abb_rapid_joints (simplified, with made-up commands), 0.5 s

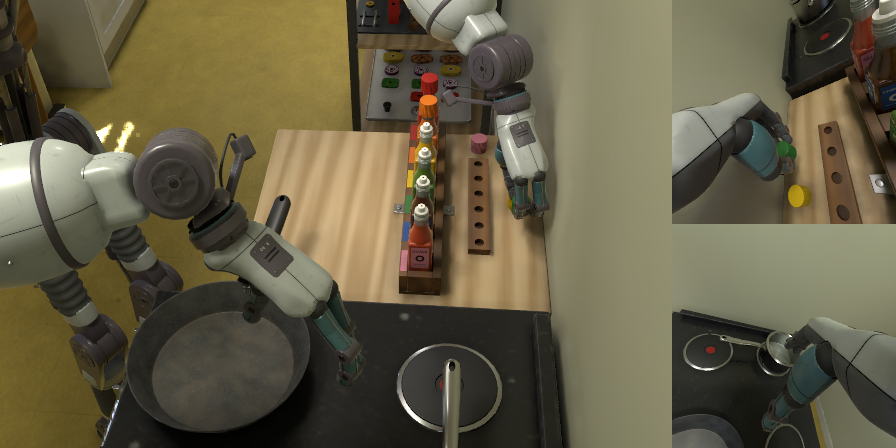R joints 100 49 -84 94 -116 71 -132, 806 -245 325, 0 0 -100, 100 0 0, 119, tips 21 -14 152, 30 130 154, 6 130 155. L joints 101 47 -116 73 108 -28 -25, 843 344 76, 8 10 -99, -77 64 0, 23, tips 21 -34 153, 34 -76 155, 9 -78 154. Torso joints 555. Base. Camera 1191 -673 1084, -42 56 -71, 83 55 -5
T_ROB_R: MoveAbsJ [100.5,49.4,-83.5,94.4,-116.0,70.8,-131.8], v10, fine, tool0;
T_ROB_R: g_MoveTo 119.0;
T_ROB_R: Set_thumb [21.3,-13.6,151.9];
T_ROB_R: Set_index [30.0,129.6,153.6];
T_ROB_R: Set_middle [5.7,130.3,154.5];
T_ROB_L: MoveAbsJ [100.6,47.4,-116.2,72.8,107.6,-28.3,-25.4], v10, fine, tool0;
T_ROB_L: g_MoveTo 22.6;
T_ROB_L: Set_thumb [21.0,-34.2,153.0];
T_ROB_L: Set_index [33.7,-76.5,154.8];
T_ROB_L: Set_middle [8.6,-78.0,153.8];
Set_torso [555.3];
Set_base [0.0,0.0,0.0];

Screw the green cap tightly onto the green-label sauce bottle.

T_ROB_R: MoveAbsJ [100.5,49.4,-83.5,94.5,-116.1,70.8,-131.8], v10, fine, tool0;
T_ROB_R: Set_index [30.0,129.5,153.6];
T_ROB_R: Set_middle [5.7,130.2,154.5];
T_ROB_L: MoveAbsJ [114.1,51.9,-118.5,83.1,104.2,-36.2,-16.2], v300, fine, tool0;
T_ROB_L: g_MoveTo 7.8;
T_ROB_L: Set_thumb [23.1,-51.2,149.0];
T_ROB_L: Set_index [32.1,-66.7,152.0];
T_ROB_L: Set_middle [8.3,-71.6,151.4];
